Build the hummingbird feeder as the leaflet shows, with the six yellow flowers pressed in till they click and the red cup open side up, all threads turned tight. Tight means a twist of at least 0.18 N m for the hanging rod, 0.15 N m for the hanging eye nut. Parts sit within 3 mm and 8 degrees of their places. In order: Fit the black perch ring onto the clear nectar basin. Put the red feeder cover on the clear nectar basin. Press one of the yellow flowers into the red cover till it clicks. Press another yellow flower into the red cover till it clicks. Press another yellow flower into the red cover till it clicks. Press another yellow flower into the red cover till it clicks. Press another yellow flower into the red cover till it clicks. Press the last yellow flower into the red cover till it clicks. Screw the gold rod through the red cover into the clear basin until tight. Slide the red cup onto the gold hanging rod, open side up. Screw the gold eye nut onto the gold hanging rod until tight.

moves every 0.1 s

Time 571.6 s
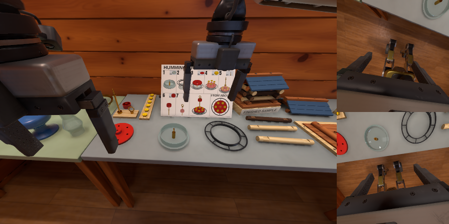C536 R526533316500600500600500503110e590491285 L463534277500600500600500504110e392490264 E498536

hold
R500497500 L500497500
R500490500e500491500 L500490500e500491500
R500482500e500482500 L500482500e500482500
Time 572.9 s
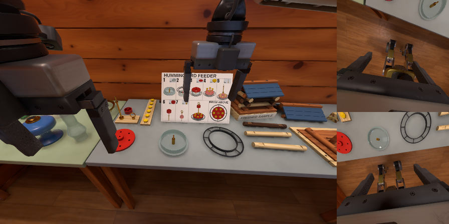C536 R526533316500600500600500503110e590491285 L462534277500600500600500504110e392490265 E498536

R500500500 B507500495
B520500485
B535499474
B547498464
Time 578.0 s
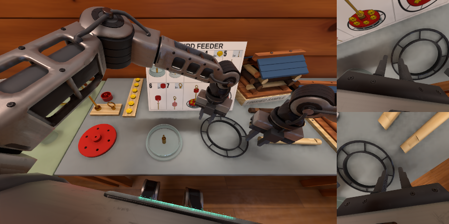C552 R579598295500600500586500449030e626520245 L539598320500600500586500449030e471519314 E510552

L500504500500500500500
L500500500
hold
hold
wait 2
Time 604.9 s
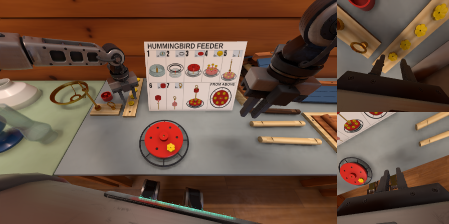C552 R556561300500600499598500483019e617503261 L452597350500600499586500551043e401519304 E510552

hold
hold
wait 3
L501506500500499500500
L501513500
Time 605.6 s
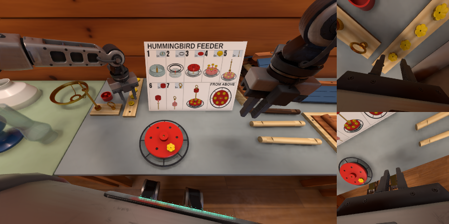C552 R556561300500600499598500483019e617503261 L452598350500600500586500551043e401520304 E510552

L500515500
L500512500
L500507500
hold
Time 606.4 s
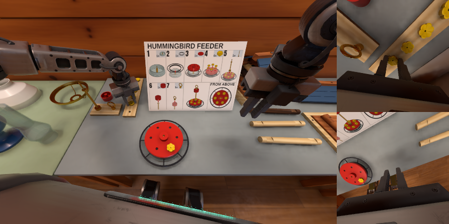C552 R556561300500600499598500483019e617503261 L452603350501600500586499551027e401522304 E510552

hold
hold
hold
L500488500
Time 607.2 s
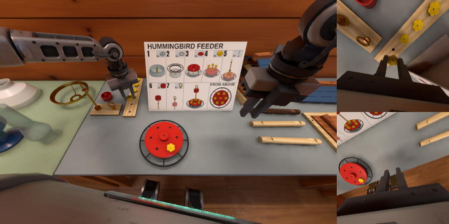C552 R556561300500600499598500483019e617503261 L454589346501600501587499549027e399517303 E510552

L525486460500510500500e498490497
L528493453499512500500e502493500
L529494452499511500500
L530494451499511500500
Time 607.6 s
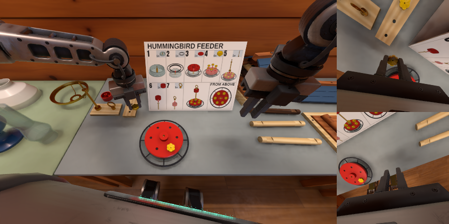C552 R556561300500600499598500483019e617503261 L466586326500600500594500534027e400513302 E510552

L530495451500512500500
L529495452500512500500
L529494452499511500500
L529494452499511500500
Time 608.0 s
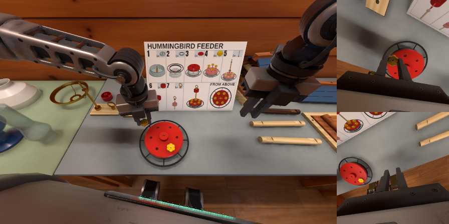C552 R556561300500600499598500483019e617503261 L479583305500600500599500517027e408511307 E510552

L529496453499511500500e536492517
L526503459500510499500e539495515
L520511467500508499500
L512518480499505499500
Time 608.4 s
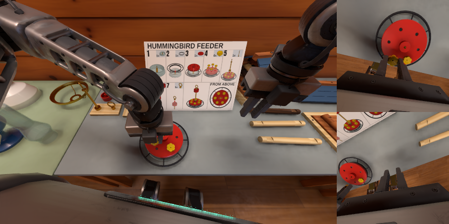C552 R556561300500600499598500483019e617503261 L489585289500600501600500504027e423509314 E510552

L505520492499502500500
L501514498
hold
hold
hold
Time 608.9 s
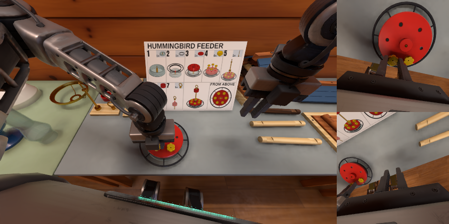C552 R556561300500600499598500483019e617503261 L489590288500600500600500503027e426513315 E510552

hold
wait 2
L500504501
L499509501
L499512501
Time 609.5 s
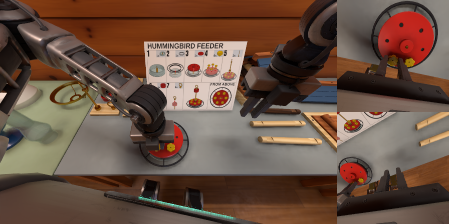C552 R556561300500600499598500483019e617503261 L489593288500600500600500503027e426514316 E510552

L500512501
L500512500
L500510500
L500510500
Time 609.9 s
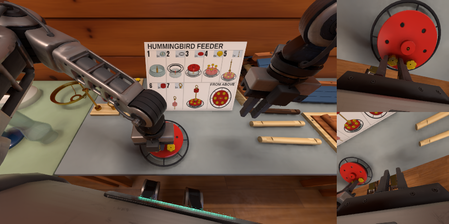C552 R556561300500600499598500483019e617503261 L489595289500600500600500503027e427516316 E510552

hold
L500505500
L500501500
L500500500
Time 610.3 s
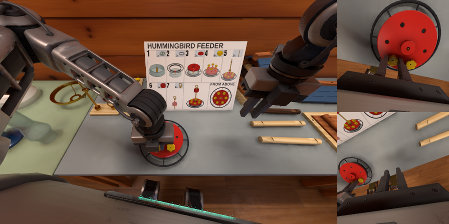C552 R556561300500600499598500483019e617503261 L489595288500600500600500503027e427516316 E510552

hold
L500499500
hold
L500500500500500500512
hold
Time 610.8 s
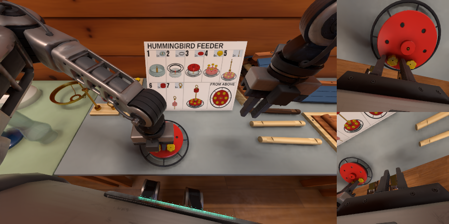C552 R556561300500600499598500483019e617503261 L489595288500600500600500503039e427516316 E510552

L500500500
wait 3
L500490500
L500479502
L496473509500499500500e487480493
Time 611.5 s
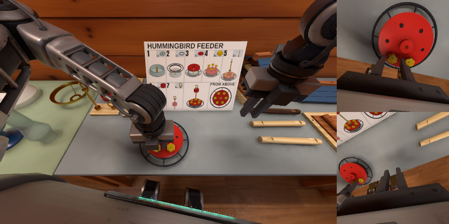C552 R556561300500600499598500483019e617503261 L489590289500600500600500503039e426513315 E510552

L490474519500496500504
L483484533500493500500
L478496543499491500500
L475503548499491500500
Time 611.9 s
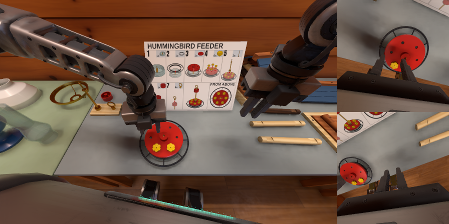C552 R556561300500600499598500483019e617503261 L483583301500600500599500512043e413510310 E510552

L475504549500491500500
L476503549501490500500e480503489
L476503548501490501500
L476503548501491501500
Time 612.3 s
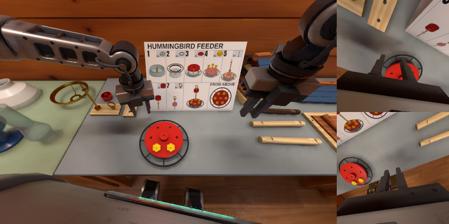C552 R556561300500600499598500483019e617503261 L472585322501600500597499526043e404512305 E510552

L475503548500491500500
L475503549500490500500
L476503549501490500500
L477503548501490500500
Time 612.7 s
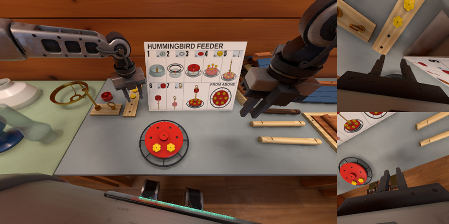C552 R556561300500600499598500483019e617503261 L461586343501600499592500539043e402515305 E510552

L477504547501491500500e510501507
L480512541500492500500e513504509
L484521533500494501500e513511509
L491525518501496501500
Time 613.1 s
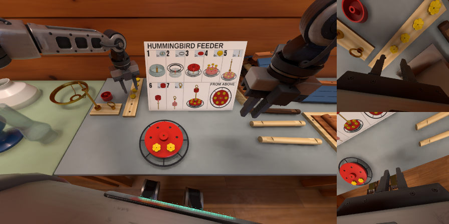C552 R556561300500600499598500483019e617503261 L453591360500600499587500550043e407517308 E510552

L497522507
L500512501
L501504500
hold
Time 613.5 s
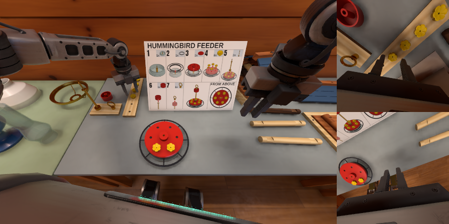C552 R556561300500600499598500483019e617503261 L452596362500600500586500551043e408520309 E510552

hold
hold
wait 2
L499507500
L499514500499501500500
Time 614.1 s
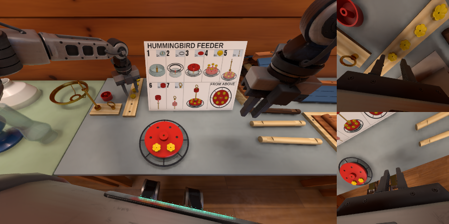C552 R556561300500600499598500483019e617503261 L452597362500600500586500551043e408520309 E510552

L500516500
L501512500
L500507499
hold
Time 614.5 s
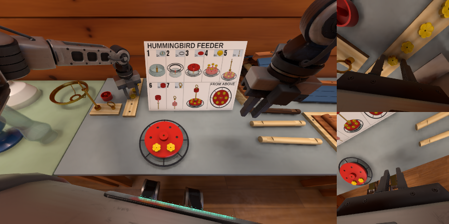C552 R556561300500600499598500483019e617503261 L452603362500600499586500550043e409523310 E510552

hold
L500500500500500500460
L500500500500500500460
L500500500500500500468
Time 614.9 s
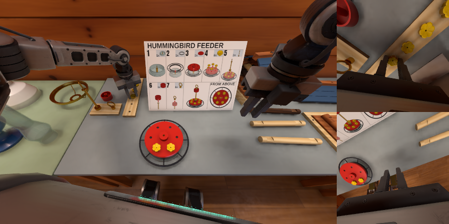C552 R556561300500600499598500483019e617503261 L452603362500600499586500550027e409523310 E510552

hold
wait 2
L500489501
L500477500
L501467499
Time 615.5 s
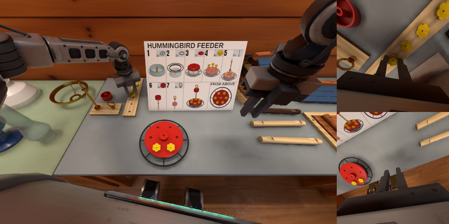C552 R556561300500600499598500483019e617503261 L452600362500600500586500550027e408521309 E510552

L502463498
L507458492
L514457484500501500500
L522465475500505500500e497480495
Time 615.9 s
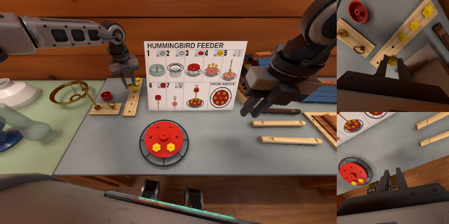C552 R556561300500600499598500483019e617503261 L455581359500600500587500550027e406514307 E510552

L529476467500510500500
L533488462499511500500
L535496461499510500500
L535500461499510500500
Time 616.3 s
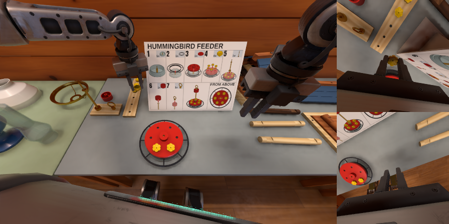C552 R556561300500600499598500483019e617503261 L468575343500600500593500537027e407509307 E510552

L536500460500510499500
L535500460500509499500e517493507
L535500460500509500500
L535500460499509500500
